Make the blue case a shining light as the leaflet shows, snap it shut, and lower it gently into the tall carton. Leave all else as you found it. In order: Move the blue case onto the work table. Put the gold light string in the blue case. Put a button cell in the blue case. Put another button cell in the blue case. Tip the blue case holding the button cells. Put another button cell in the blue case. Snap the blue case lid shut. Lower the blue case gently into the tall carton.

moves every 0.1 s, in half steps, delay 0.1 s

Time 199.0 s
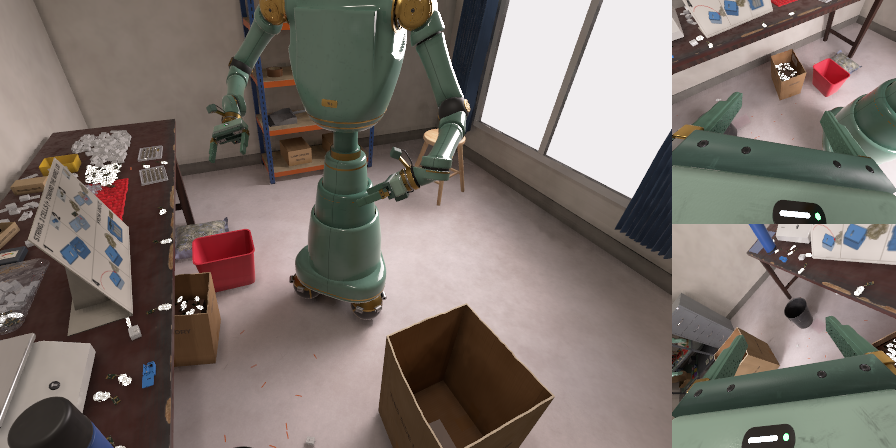C536 R411625517501547412407532516110e404582636 L519635470416552516533525591110e592591528

hold
R487500509505508503500
R467498525512522509500
R453498538515530512500
R450498541515534512500
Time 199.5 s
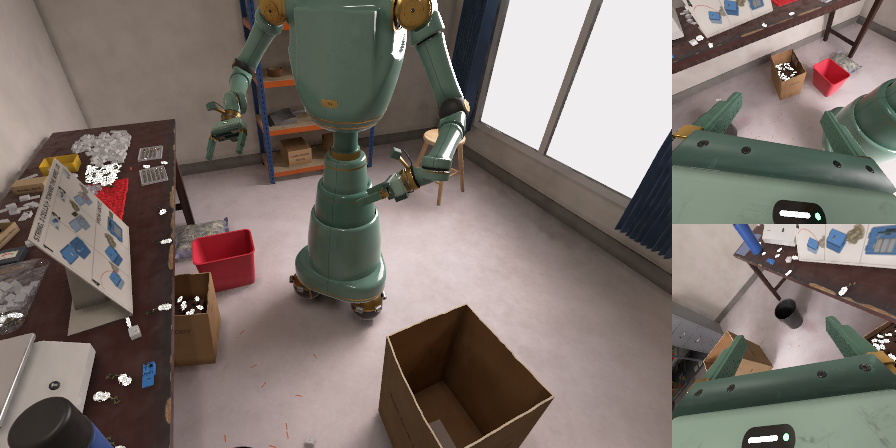C536 R406624521491552415408527527110e407583638 L519635470416552516533525591110e592591528

R450498541517534513500e554528514
R450498541517534515500e554528507
R450496541517534515500
R452496543517534513500
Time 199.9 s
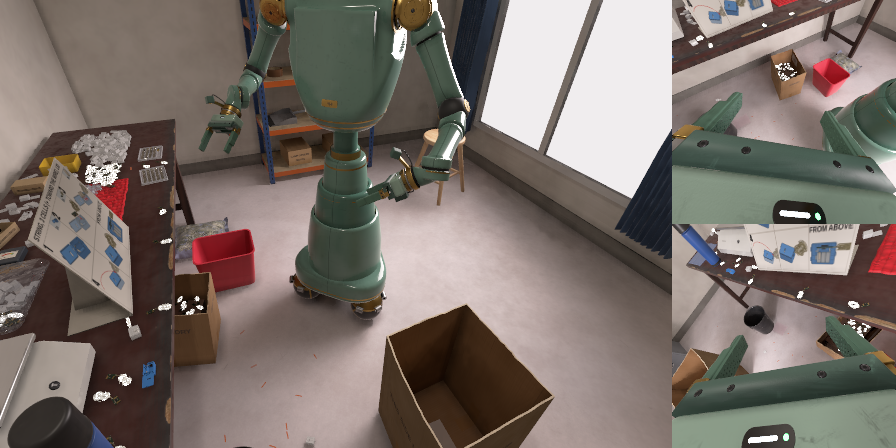C536 R395624529466559427415514551110e417588641 L519635470416552516533525591110e592591528

R452496543517536513500
R452496542519536515500
R452494542519534515500
R454494544517534513500e541524475
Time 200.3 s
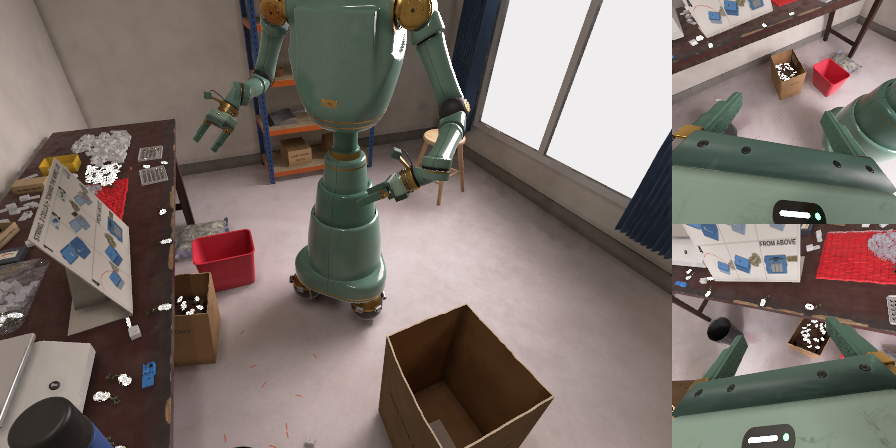C536 R385623538443563447430498572110e425592640 L519635470416552516533525591110e592591528

R454494544517534513500e540524471
R456496544517534513500
R456494544517534515500
R458494545519534515500
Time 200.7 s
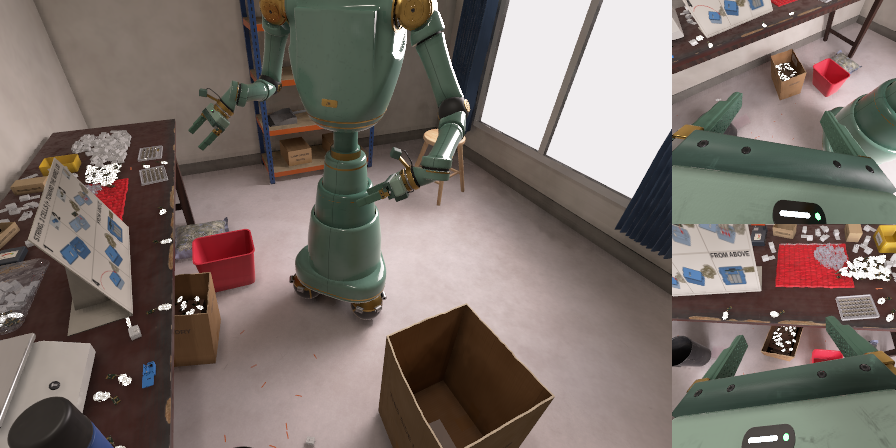C536 R375622548427562471451482585110e432597634 L519635470416552516533525591110e592591528

R458492545519534513500
R458492545517534513500
R461492542515532512500
R466492537515528512500
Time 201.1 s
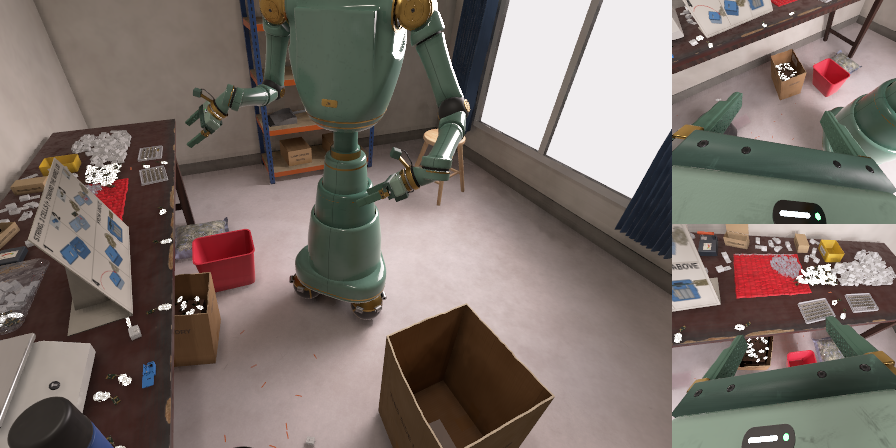C536 R366620557417556498475467591110e436600626 L519635470416552516533525591110e592591528

R475494527512520509500
R488496514
R497498505501504502500
hold
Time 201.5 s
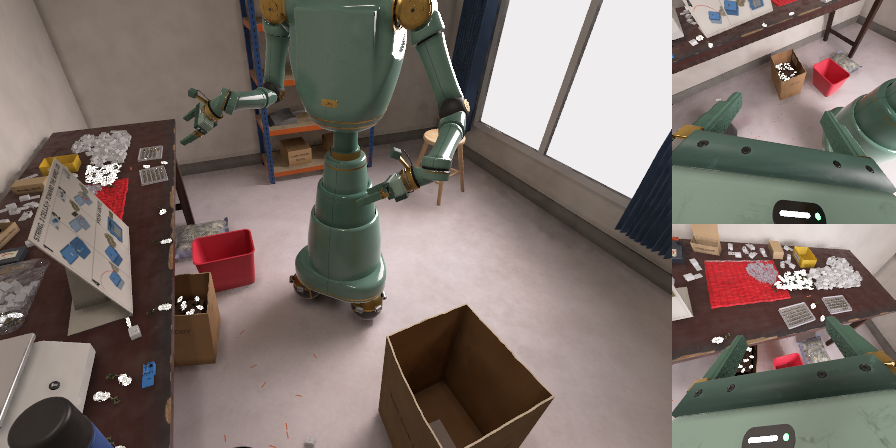C536 R361619562415551512488460591110e436601622 L519635470416552516533525591110e592591528

R500500500500500500500
hold
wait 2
L502500499496500499500
L504502493490502498500
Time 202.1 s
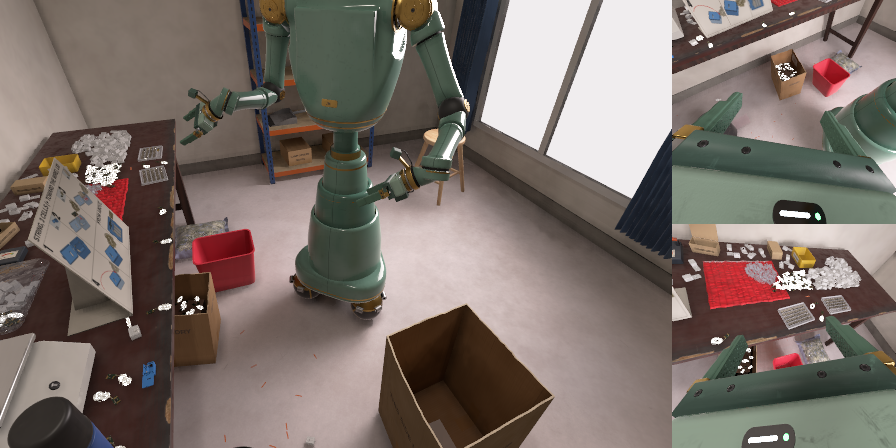C536 R361620562415551512489460591110e437601621 L519635470416552516533525591110e592591528

L505504487485504494500e506494493
L507504481477506492500e511490488
L510506476471510491500e513488489
L514506470466512489500e514488487
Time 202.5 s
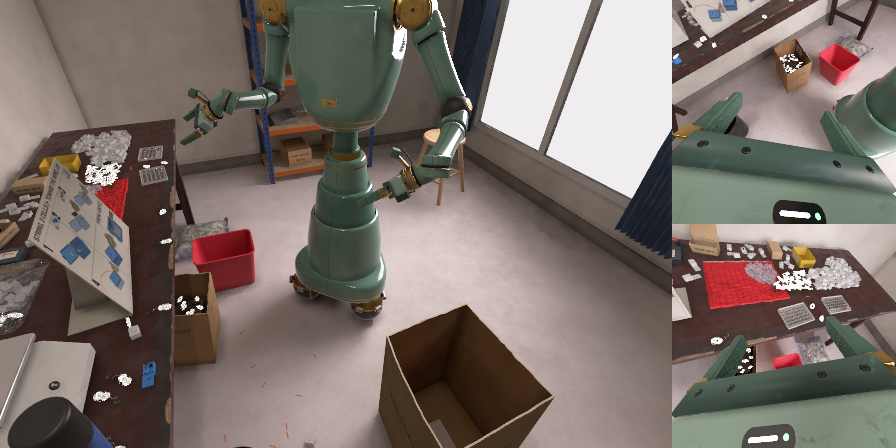C536 R361620562415551512489460591110e437601621 L520636467419557512538536585110e593590527

L517506465458514485500e516486487
L521504460453516482500e518482488
L522500454447520480500e518480486
L528498447439524478500e521476483
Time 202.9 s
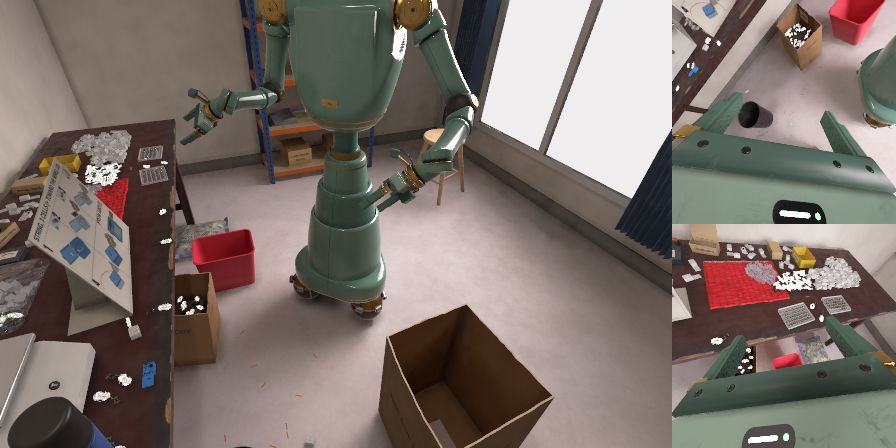C536 R361619562415551512489460591110e437602621 L524637459427569500552555565110e596587523

L529494441434528475500e525474482
L530486438429534472500e525472482
L531478434425538469500e525468482
R500498500 L532468432422542466500e527464482
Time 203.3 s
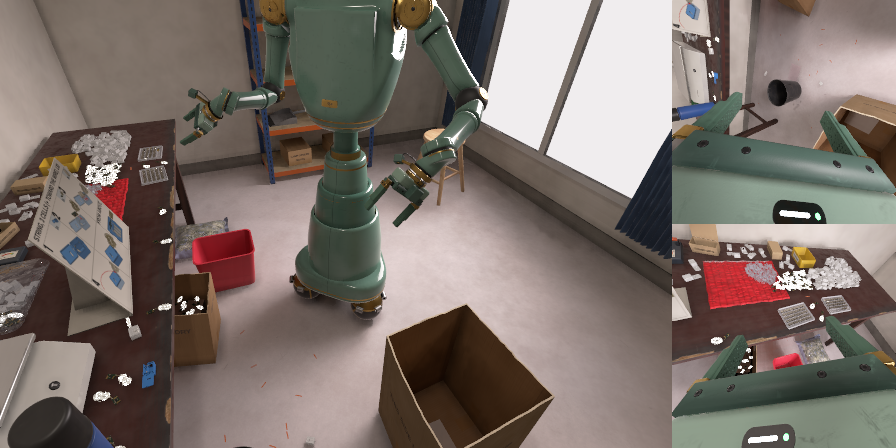C536 R361619562415551512489460591110e436602621 L530635446439576478574564518110e601582519

L531460434417548460500e529462483
L526450437414554458500e529460483
L521440441411558453500e531456485
L517430449408562450500e530454487
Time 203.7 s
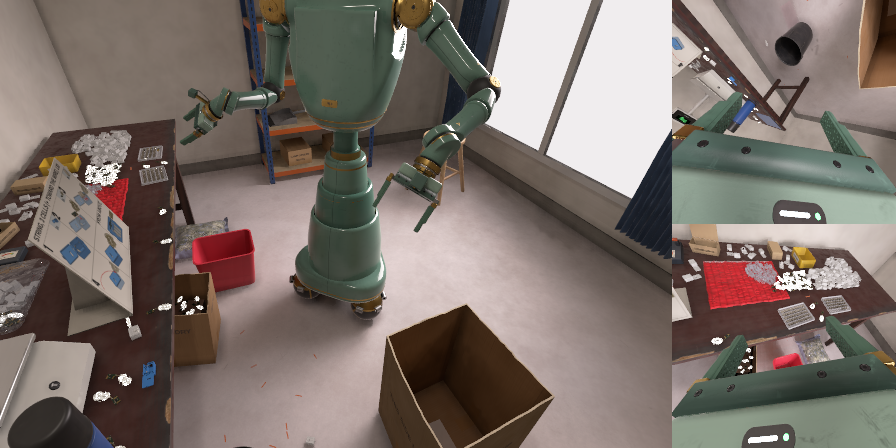C536 R361619562415551512489460591110e437602621 L537626431449571452584530454110e607573515

L510424459407566445500e532452489
L503420472405568443500e530450489
L498420483402570438500
L497420489399572435500
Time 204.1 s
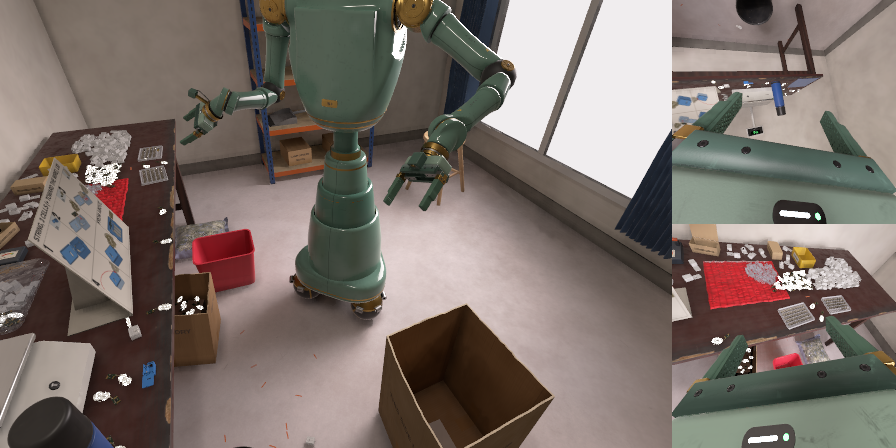C536 R361619562415551512489460591110e437602621 L539609423446552434546452425110e613562512

L502426492397568435500
L509436488402560438500
L516452486411554442500
L522468485419550444500
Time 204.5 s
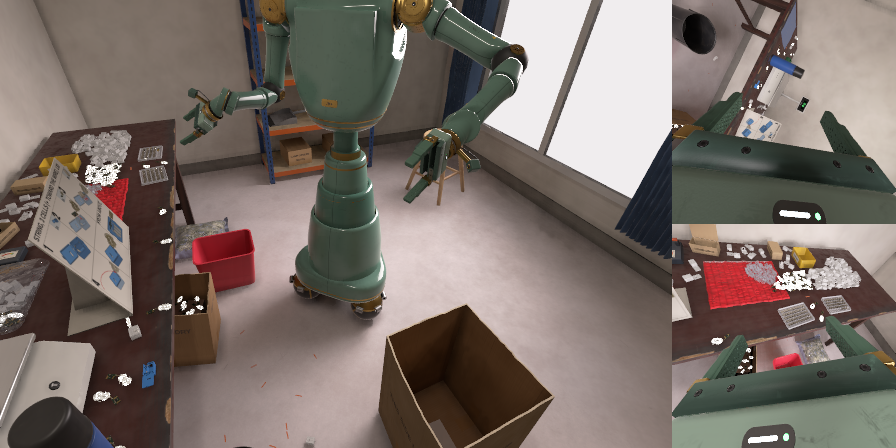C536 R361619562415551512489460591110e437601621 L540594421433531433480405476110e618553511

L526486494426550442500e503488497
L530502503433550440500
L538518512440552437500
L547530516446554435500
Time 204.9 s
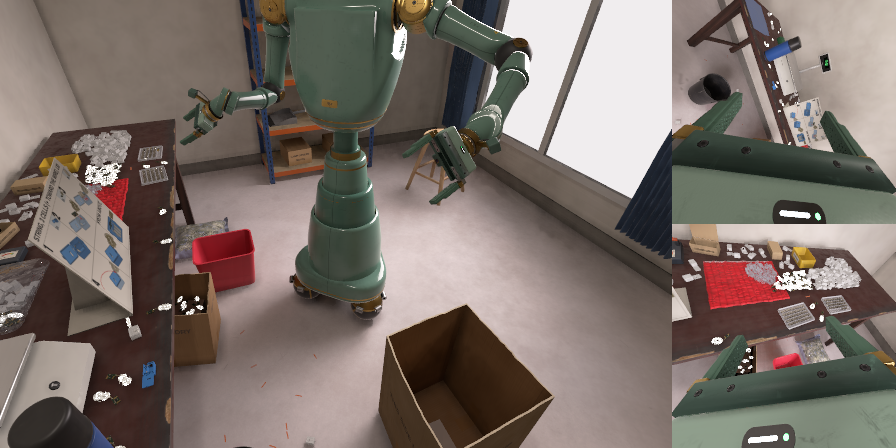C536 R361619562415551512489460591110e437602621 L546592420422531445443428540110e619549510

L561544520455554433500
L575554523463554433500e502492500
L591558525470552432500
L605558527478550433500
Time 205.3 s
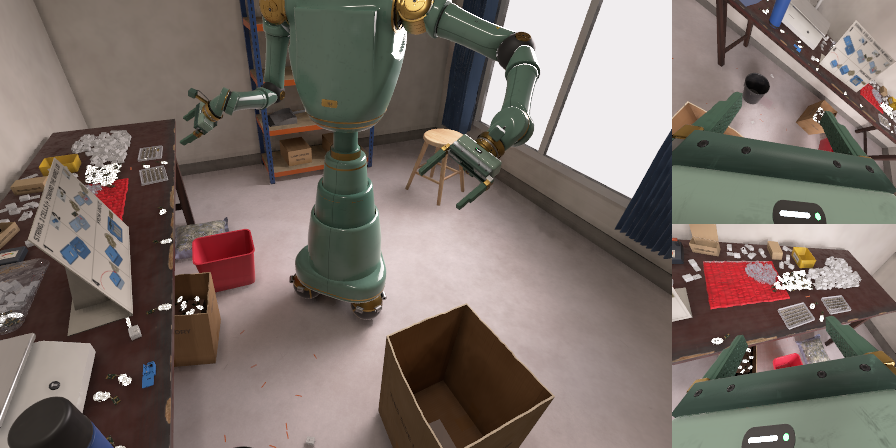C536 R361619562415551512489460591110e437602621 L560602425425555463444478580110e620545510

L617550526486548434500
L631540527493546436500
L648514527499542438500
L656476527504538445500
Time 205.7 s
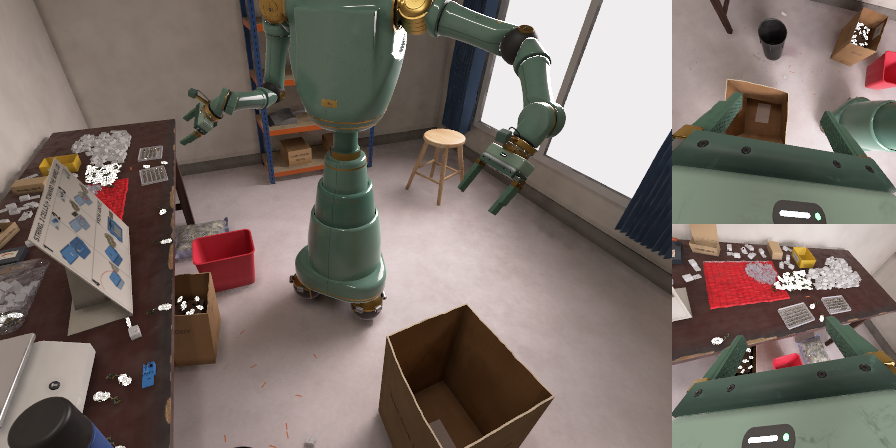C536 R361619562415551512489460591110e437602621 L587612431449584480473507596110e621542509

L649438530506532458500
L632414533509524473500
L612408539508516484500
L596412545508512492500
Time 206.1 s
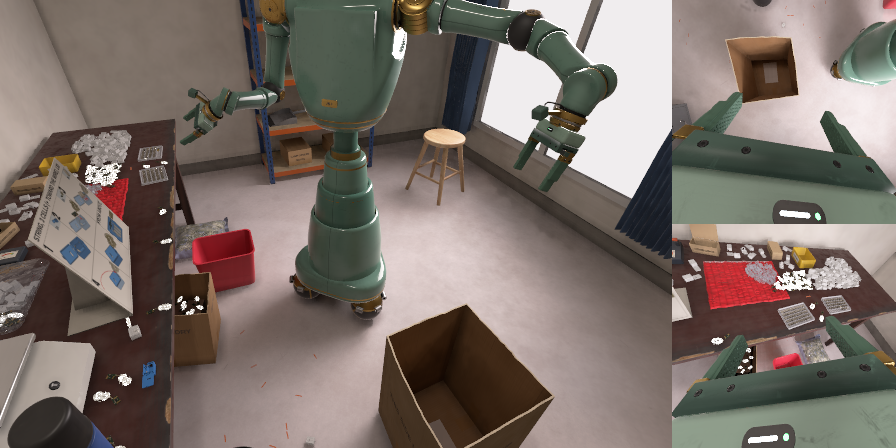C536 R361619562415551512489460591110e437601621 L618598438471595493497507600110e624533512

L583418548507508498500
L570426549506506501500
L558434550507504504500
L547444549504502507500
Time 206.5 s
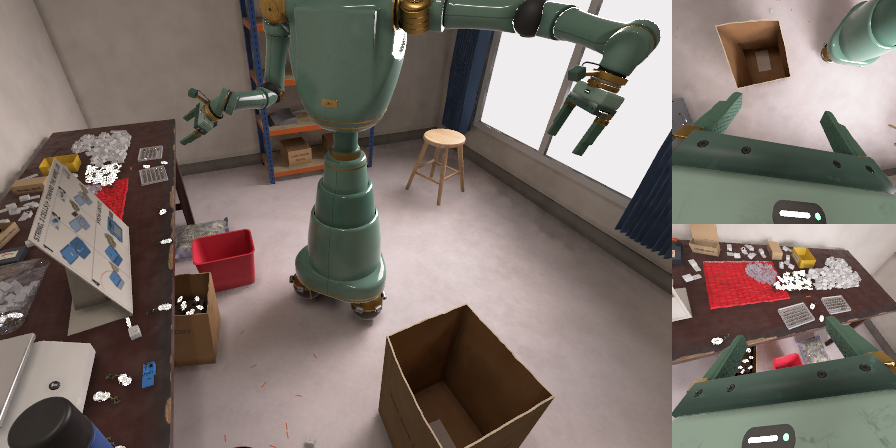C536 R361619562415551512489460591110e437602621 L635582449472596499503502600110e628526518

Re500500502 L538452545502500509500e513488524
L531460541502500509500e512496519
L524468535502500507500e508496517
L519476530502498507500e507496512
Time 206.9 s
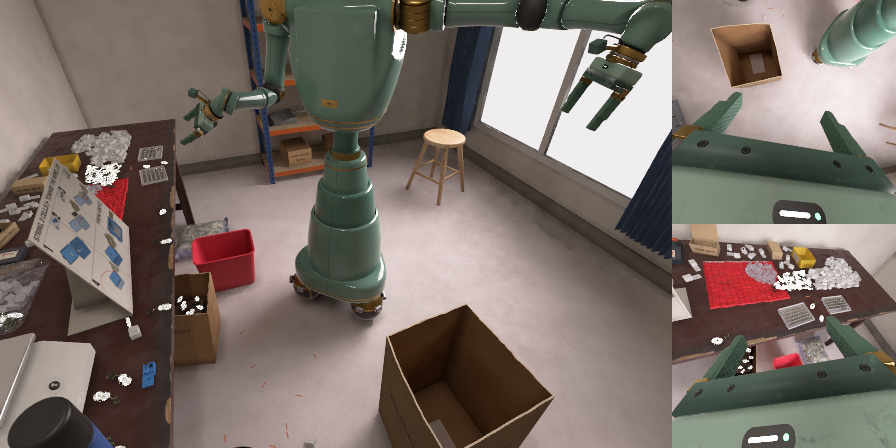C536 R361619562415551512489460591110e436602621 L644572459466594500503501600110e631523523

L513480522
L509486515501500504500
L504492509
hold
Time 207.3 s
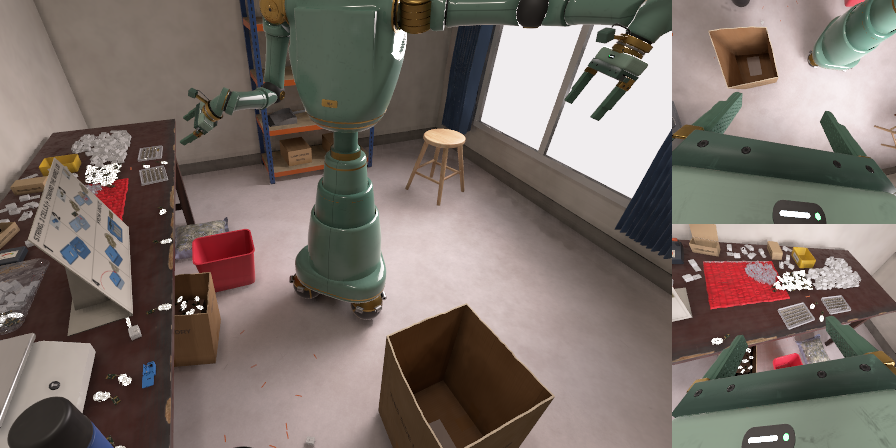C536 R361619562415551512489460591110e436602621 L646568463463593501502500600110e632522525

hold
hold
R500500498
R504500483497498497500
R511500457491492494500
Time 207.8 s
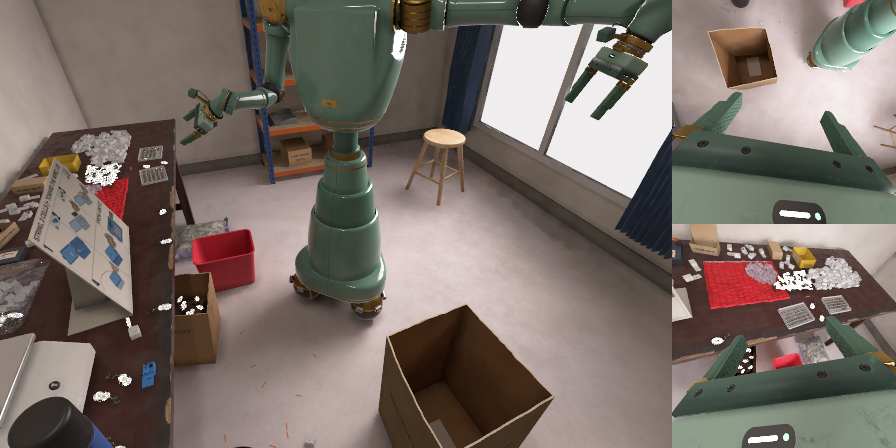C536 R361619562415551512488460591110e436602621 L646568463463593501503500600110e632522525

R519500426485488492500e487500470
R530496396480482489500e478498457
R541490372475478483500e473498444
R555480349472472481500e468494432
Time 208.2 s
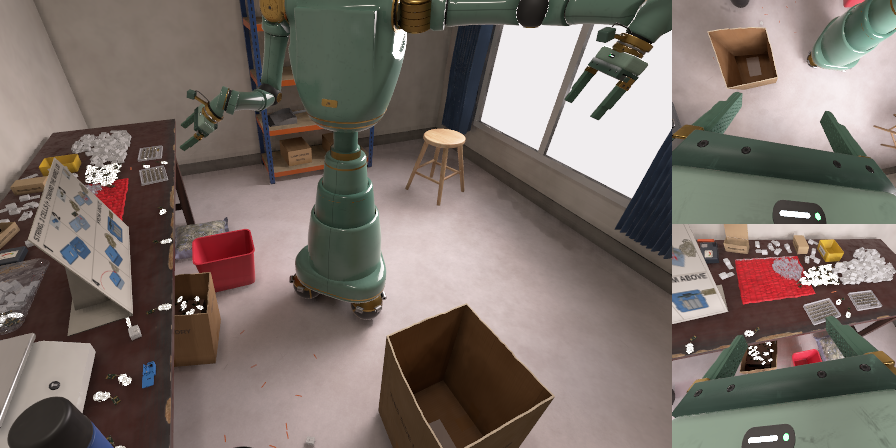C536 R367619543419558496476472593110e434602614 L646568463463593501503500600110e632522525

R571468332470466480500e464488423
R588454324470462478500e460480414 L500500500
R602440324472458479500e456472406
R615428333476456480500e454460406
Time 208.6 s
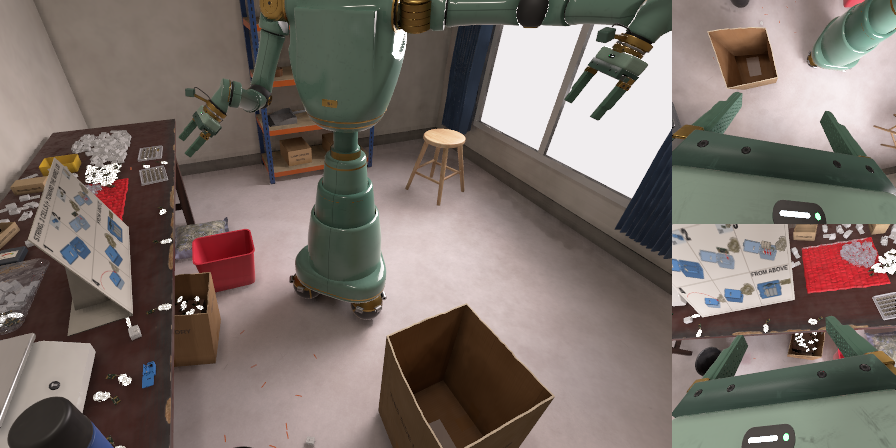C536 R383611507433565465451497587110e427599597 L646568463463593501503500600110e632522525

R624422346480454481500e452448403
R628418368486454482500e454438406
R627422390491456485500e455428410
R619426413497458489500e455418416
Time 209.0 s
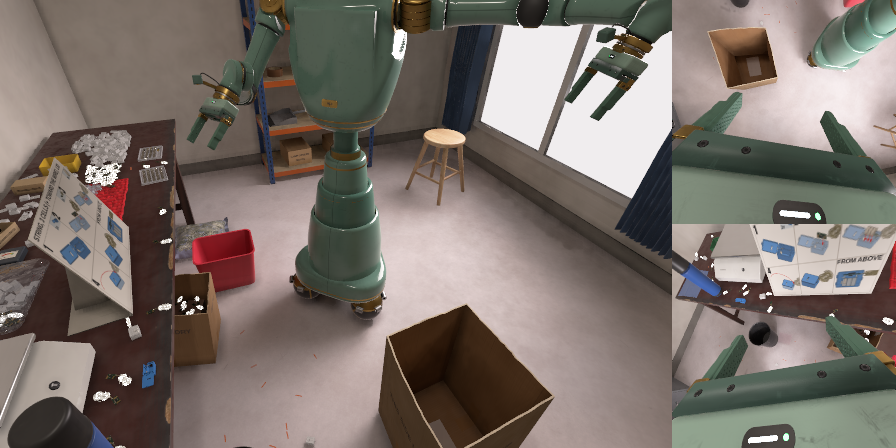C536 R410595476457567439427514567110e418589576 L646568463463593501503500600110e632522525

R605434436503462495500e459412426
R587444456507468498500e463408433
R568454470511474499500e467404442
R546462481514482502500e471404451
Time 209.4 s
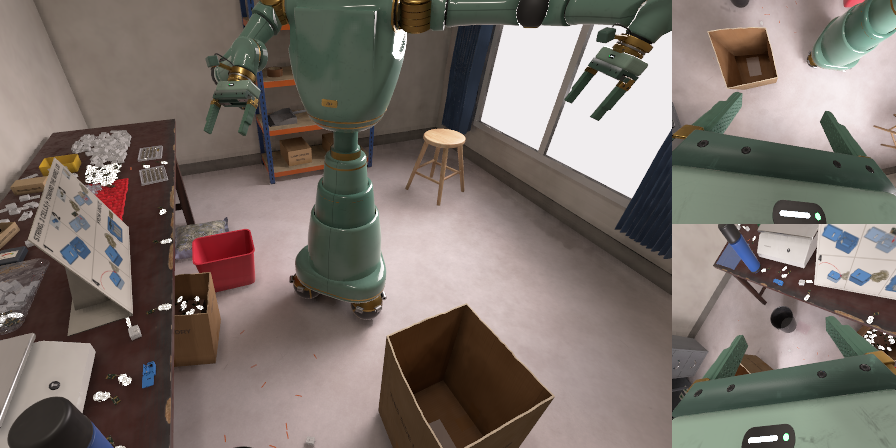C536 R431582463475570433413514547110e409570559 L646569463463593501503500600110e632522525

R527466490514488503500e477406461
R513472499513494505500e481414470
R500476502513498505500e485420478
R493478504513500505500e490430483
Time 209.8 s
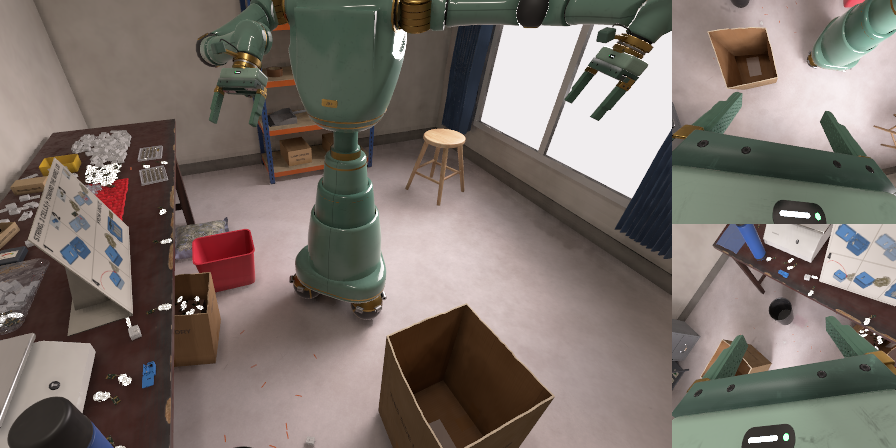C536 R436576461477575438410506542110e404551550 L646569463463593501503500600110e632522525

R489480503509502504500e492442490
R487484503507502504500e493456494
R489488503506502501500e497468495
R493494504504502501500e499482498
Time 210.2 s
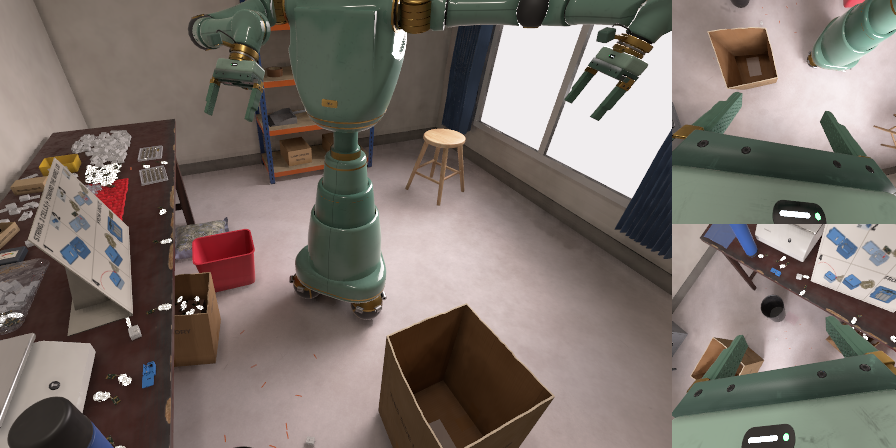C536 R433572461473578444410501544110e403538547 L646568463463593501503500600110e632522525

hold
R500498502
hold
hold
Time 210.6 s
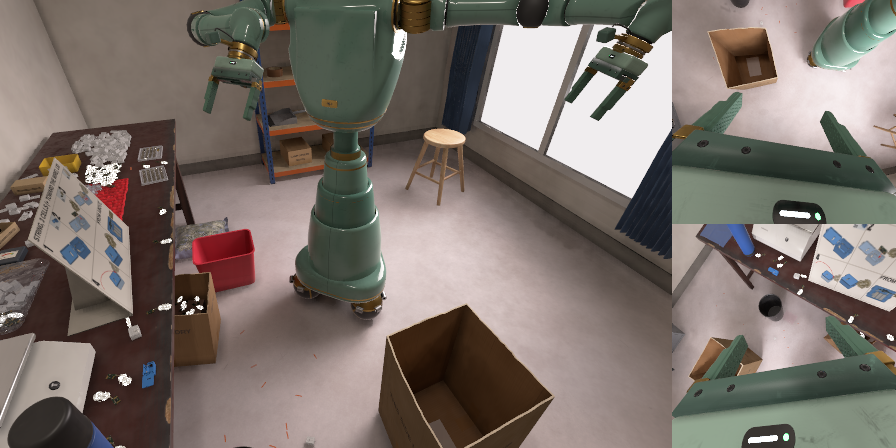C536 R433571461473579445410500544110e402536547 L646568463463593501503500600110e632522525

hold
B502501496
B504502489
B507503481
B511504473
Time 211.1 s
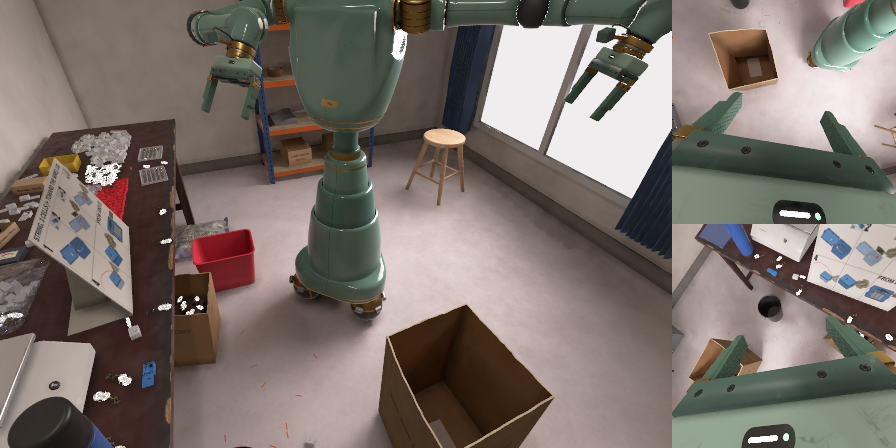C536 R432571462472579445411500545110e402536548 L645568461463593501503500600110e631522523

B514505466
B517505459
B520506452
B522508446
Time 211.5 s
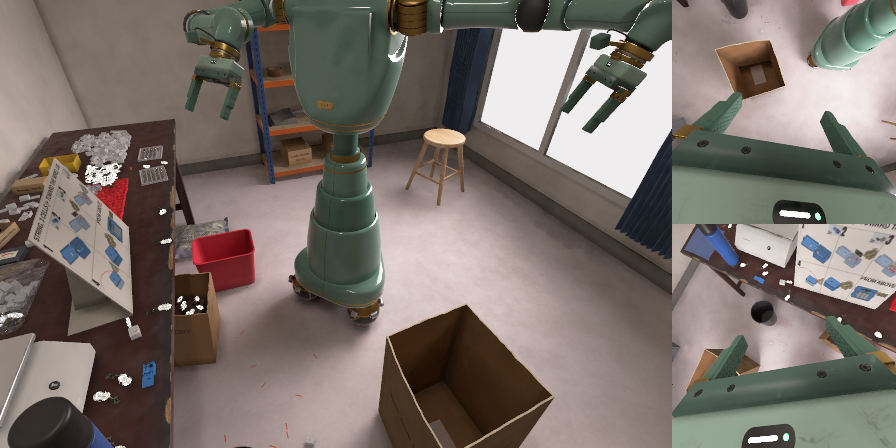C536 R417571464466579448416500554110e397536553 L630568441463593505514500599110e623522505

B524509440
B526508435
B528509430
B530510427
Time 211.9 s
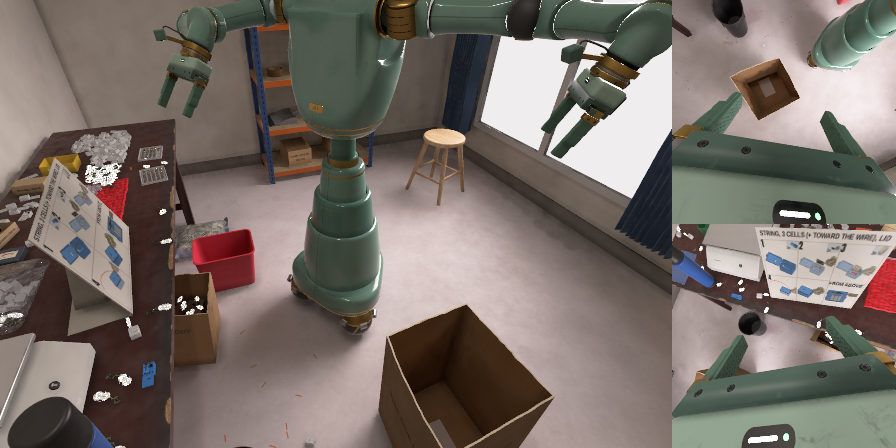C536 R395571472458579455427500568110e391536563 L600569411464593512532500595110e604522475

B531510424
B532510423
B532510422
B532510421
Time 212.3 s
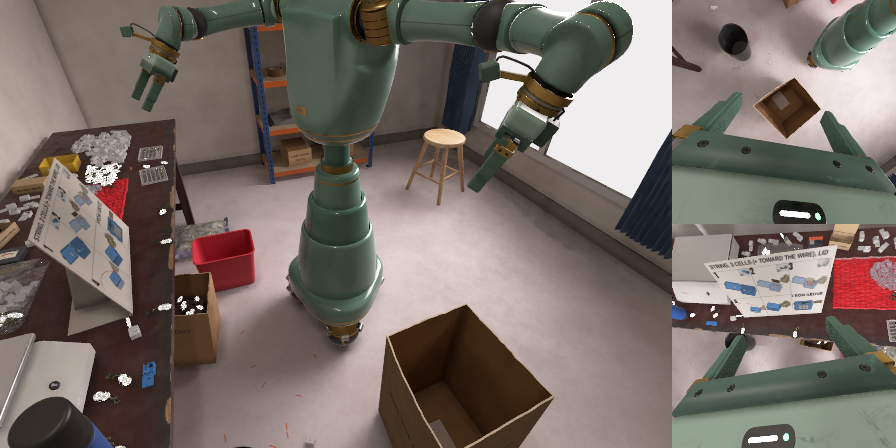C536 R368571487449579466444500583110e385536576 L554569381468593520552500585110e573522443

B532510421
B532510422
B531509425
B529509428
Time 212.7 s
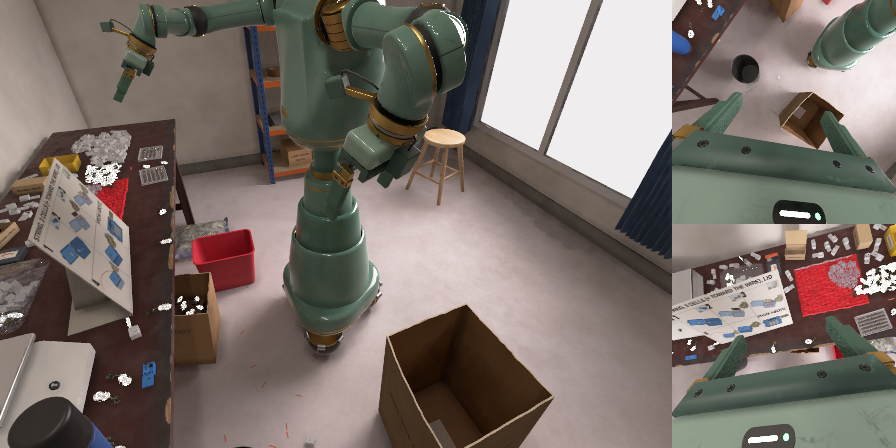C536 R345571509442579479466500594110e382536592 L501569362474593527571500570110e533522417

B528509432
B526509436
B524508441
B522507446
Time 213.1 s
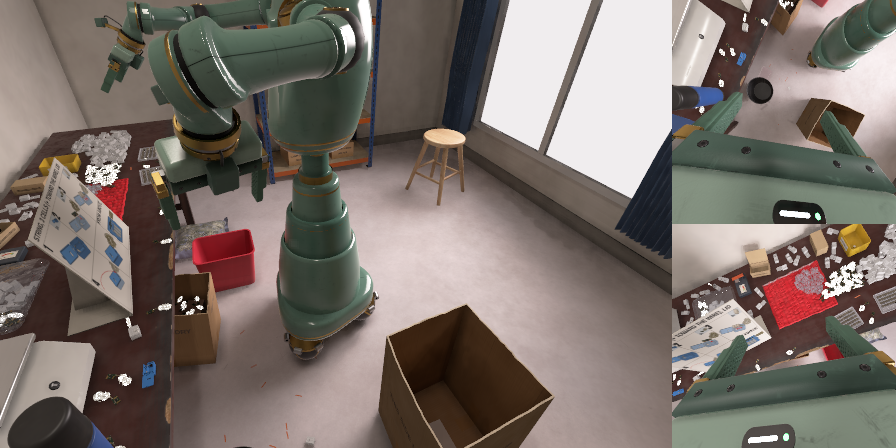C536 R329571532439579491486500599110e383536606 L451568357480593532584500554110e495522404

B519507453
B516506460
B513505467
B510504474
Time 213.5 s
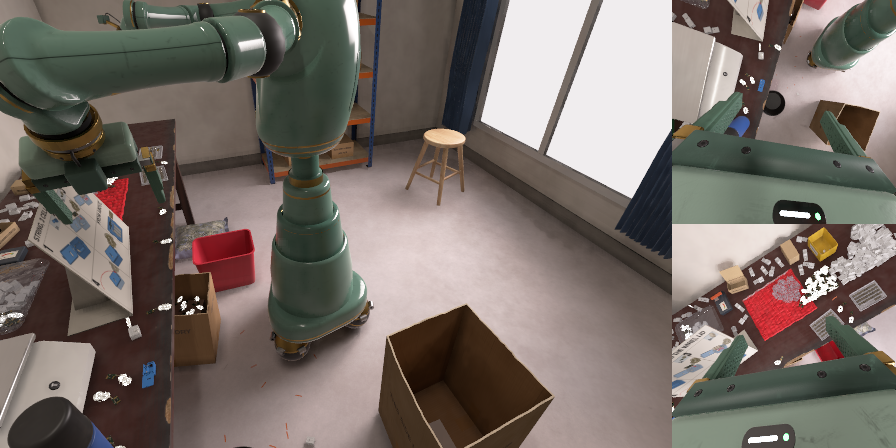C536 R321571550439579500501500600110e386536615 L416569359485593534591499541110e466522399

B508502482
B504501490
hold
hold
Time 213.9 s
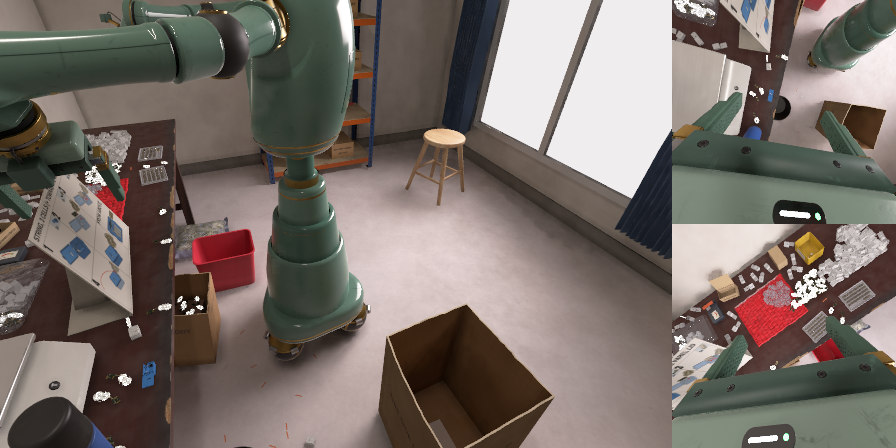C536 R319572558439579504507500600110e387536619 L402569361487593535593499536110e455522398

hold
hold
hold
hold
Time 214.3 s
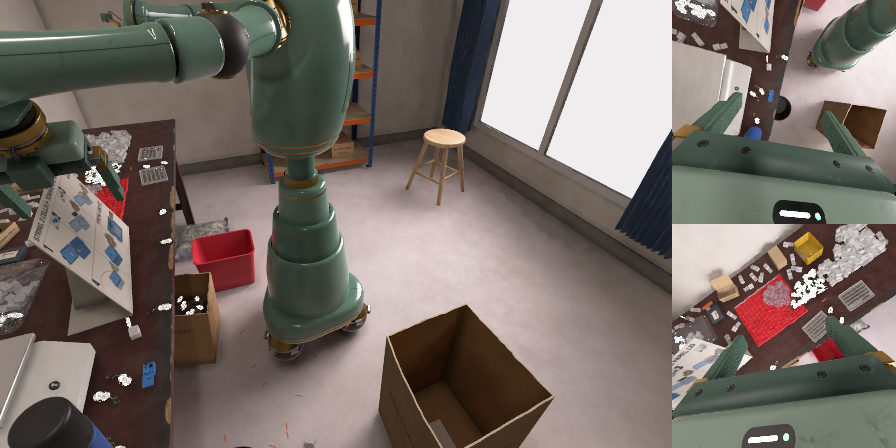C536 R319571558439579504507500600110e387536619 L403568361487593535593500536110e455522398

R502506500e500506500 L502506500e500502500
R502514500e498516501 L502514500e500508500
R500522500e496524501 L500522500e500514500
R498528501e496530501 L500528502e498520501
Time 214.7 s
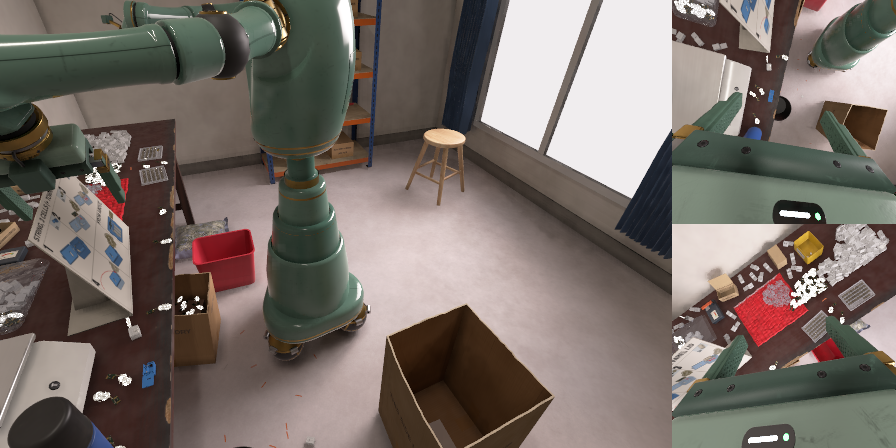C536 R320573558439579504507500600110e387537619 L403570361487593535593500536110e455523398

R500534502e495536503 L502534500e500526502
R502542500e493544502 L502542500500500500500e498530501
R500548500e493548502 L502548500e498532501
R500556500e493552502 L500552500e498532501
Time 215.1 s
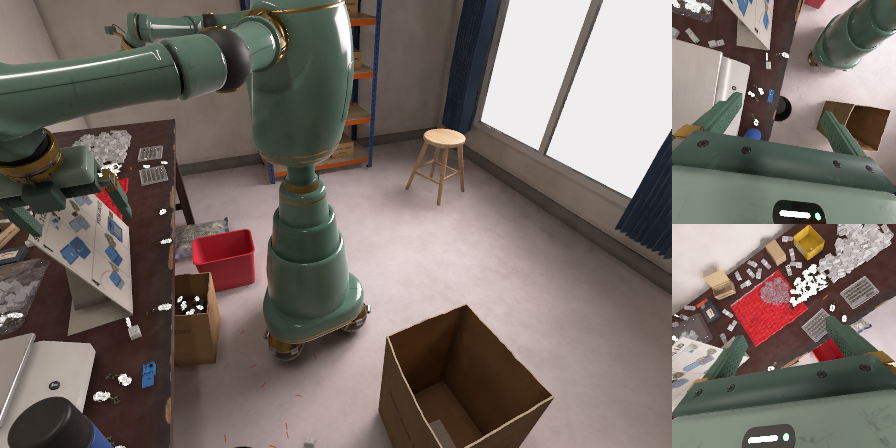C536 R319581558439579504507500600110e386545619 L403578361487593535593500536110e454528399

R500550500e493548502 L500546500e498532501
R500540500e491542502 L502540500e498530501
R500540500e491542504 L502540500e496532501
R502544500500500498500e491546504 L500542502e495534503
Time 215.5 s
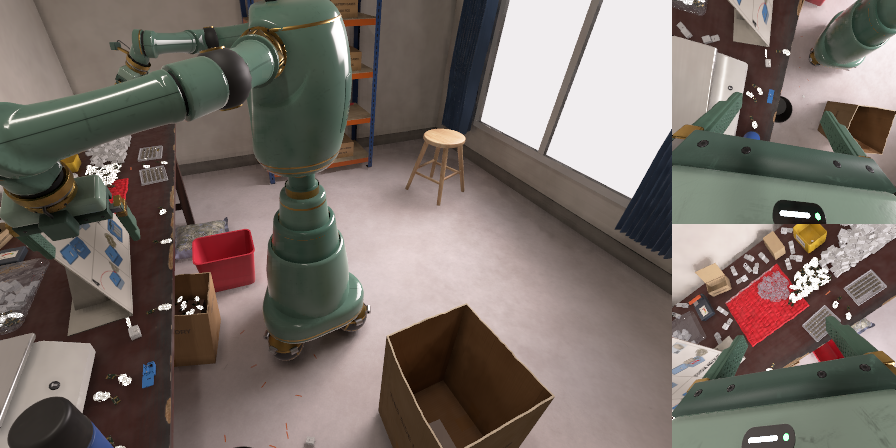C536 R319592558439579504507500600110e384556620 L402588361487593535593500536110e454535399

R500542502e491546504 L500542502e495534503
R500546500e491546504 L500546500e493534502
R500544500e491544504 L502542500e493532502
R500538500e490542506 L502538500500500498500e495530503
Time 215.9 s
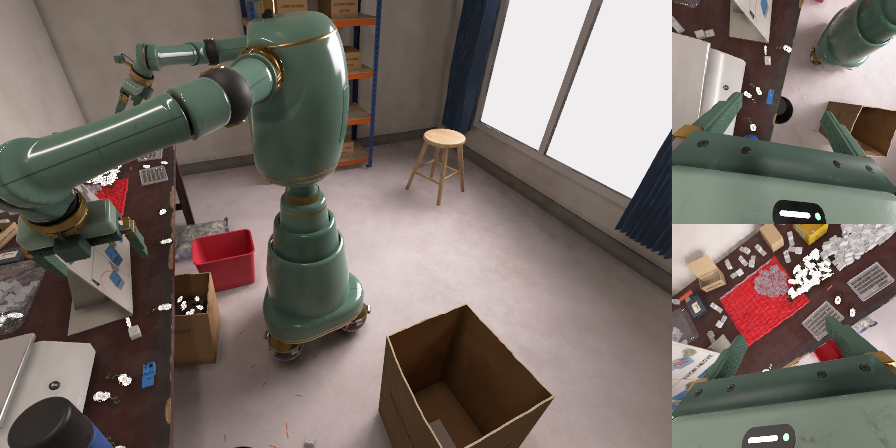C536 R319602558439579504507500600110e382566621 L402598361487593535593500536110e453542399

R501536502e490540506 L502538500e493530502
R502538500e490540506 L500538500e493528502
R500538500e489540503 L500538500e495528503
R500538502e488540505 L502536500e495528503
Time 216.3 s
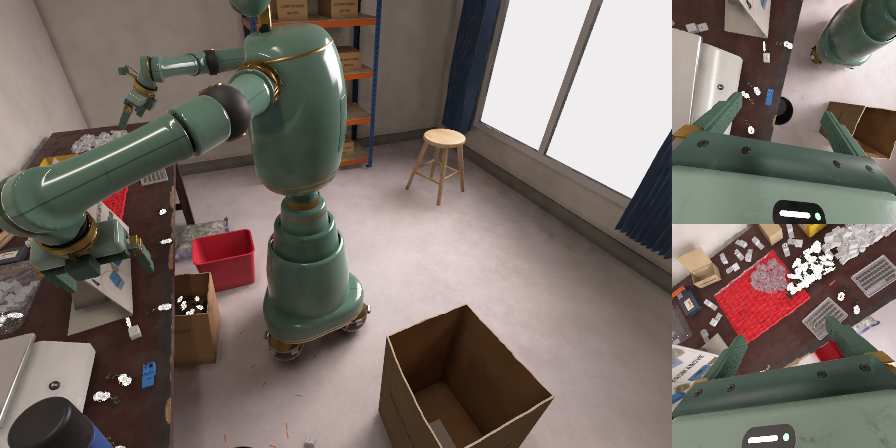C536 R319611558439579504507500600110e380575622 L402607361488593535593499536110e451549400

R500538500e488540505 L502536500e495530503
R500540500e488540505 L500538500e495530503
R500538500e488538505 L500538500e493528502
R502536500e486538505 L502536500e493526504
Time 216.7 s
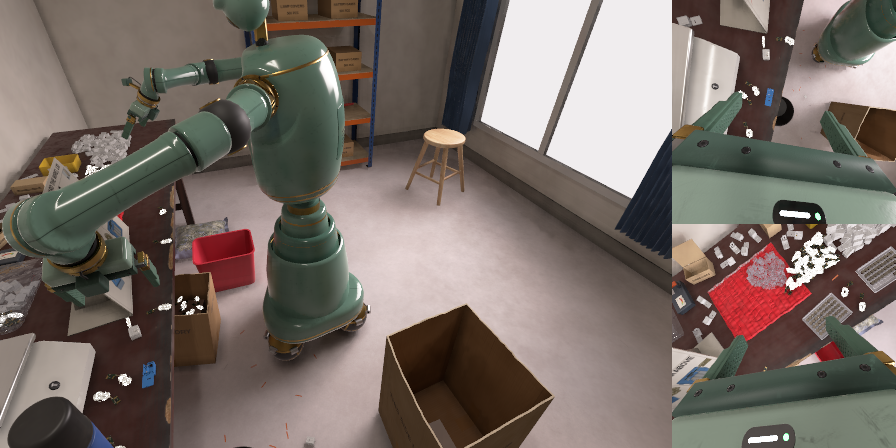C536 R319619558439579504507500600110e377584623 L402615361488593535593499536110e450555400

R502540500e486542505 L501538502e493530504
R500540500e486542505 L500540500e493530504
R500536500e486538505 L500536500e491528504
R500536500e486538505 L502538500e491528504
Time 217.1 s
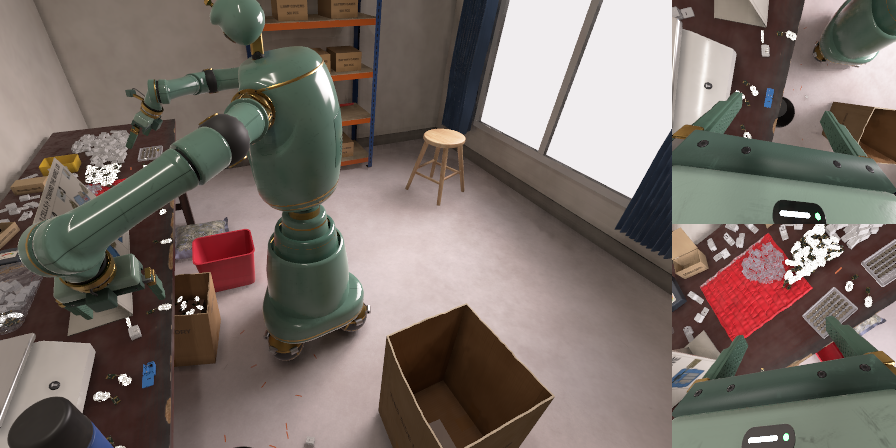C536 R319628558439579504507500600110e374593624 L402624361488593535593499536110e448562401

R502538500e486538505 L502538500e491530504
R500538500e484538504 L500536500e491528504
R500536500e484538504 L500536500e490528506
R501540502e484540506 L502540500e488530505
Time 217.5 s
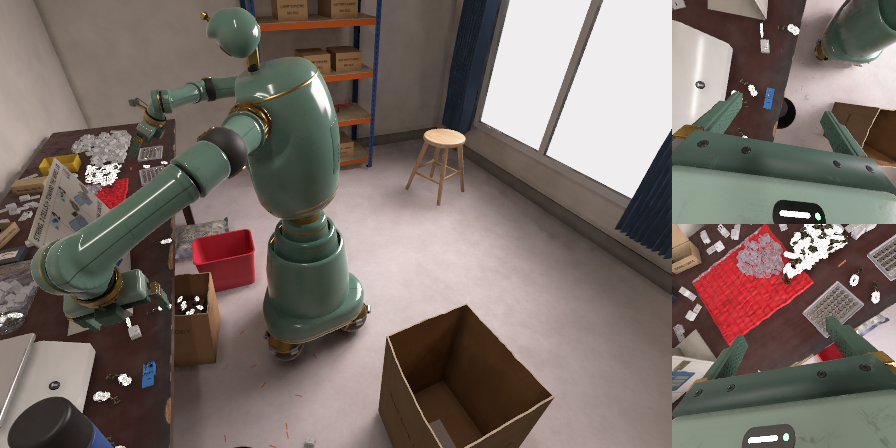C536 R319636558439579504507500600110e371601625 L402632361488593535593499536110e446568402

R501540502e484538506 L502538500e490532506
R500538500e483538504 L502538500e488532505
R500538498e483538504 L502538500e488530505
R500536500e483534504 L502538500e488530505
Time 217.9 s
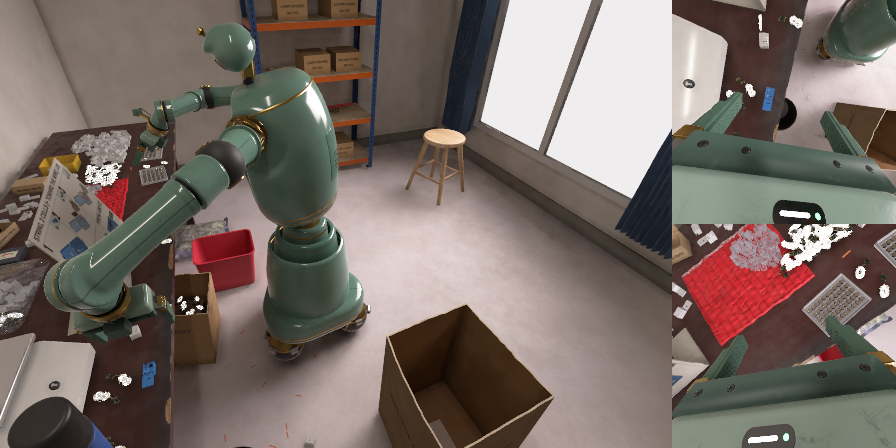C536 R319645558439579504507500600110e368609626 L402641361488593535593499536110e444575403

R502534500e482532506 L502536500e488530505
R502530500e481528503 L500532500e486528507
R502524500e481522503 L502524500500500502500e486524507
R502516500500500502500e487512503 L502516500e490516506
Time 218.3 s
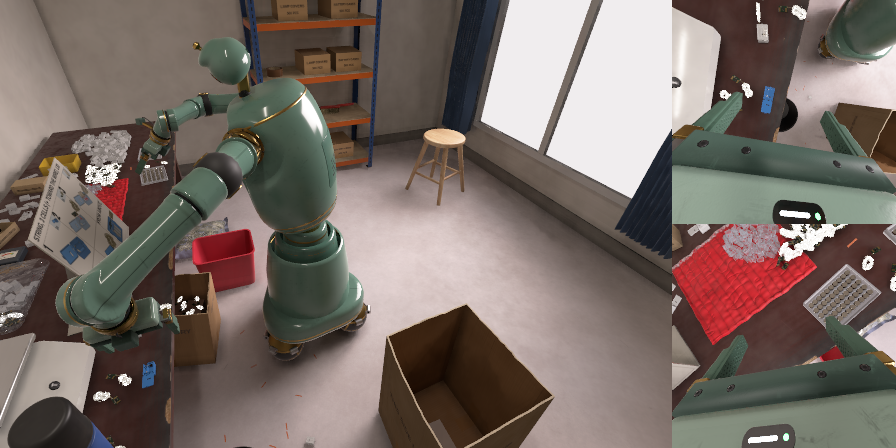C536 R319652558439579504507500600110e364616626 L402649361488593535593499536110e441581404

Re493502502 L502510500e493508502
hold
hold
R502502500
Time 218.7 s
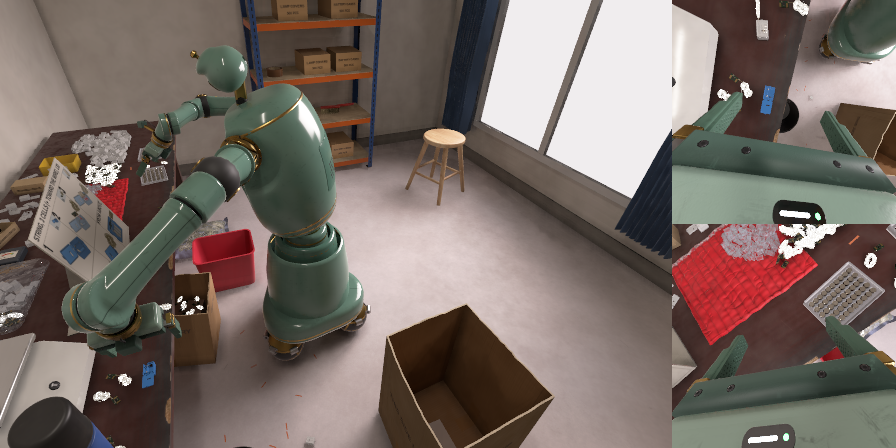C536 R319654558438579504507500600110e362618627 L403652361487593535593500536110e440583405

hold
hold
L492514498502500500472
L484528496502500500460
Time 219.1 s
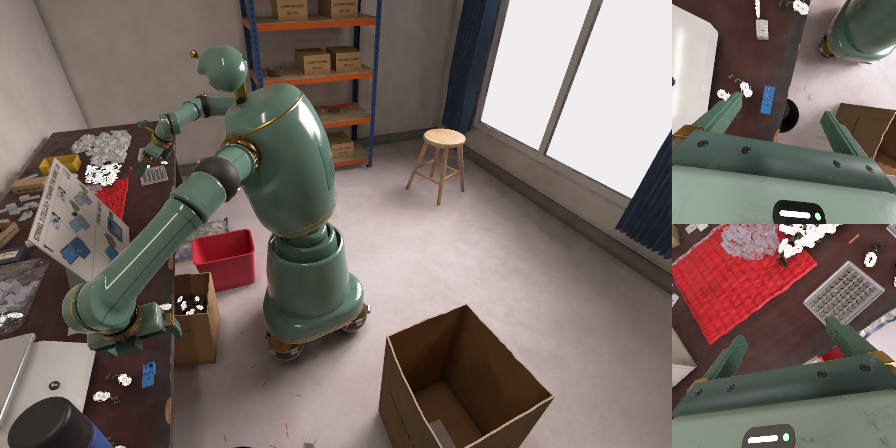C536 R320654558439579504507500600110e362618627 L403652361487593535593500536110e440583405

L481536493500500500460
L483536494500500500470
L483536494
L484536496
